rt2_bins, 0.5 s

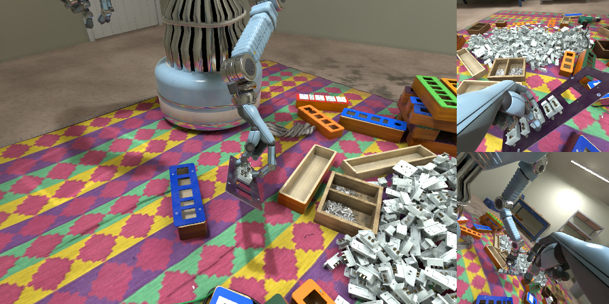R 500 -31 476, 0 32 -95, -17 94 31, 30, tips 16 66 127, 25 112 127, 6 112 128, -9 62 72, -20 60 63. L 506 375 156, 54 -40 -74, 10 -84 53, 30, tips 16 -67 126, 26 -114 127, 6 -114 127, -9 -64 58, -22 -62 50. Camera 994 545 591, -73 -33 -60, -41 91 0

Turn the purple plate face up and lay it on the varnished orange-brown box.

0 128 128 128 128 128 128 185 128 128 128 128 128 128 128 128 128 128 128 128 128 128 128 168 110 151 132 85 70 218 128 128 128 128 128 128 128 128 128 128 128 128 128 128 128
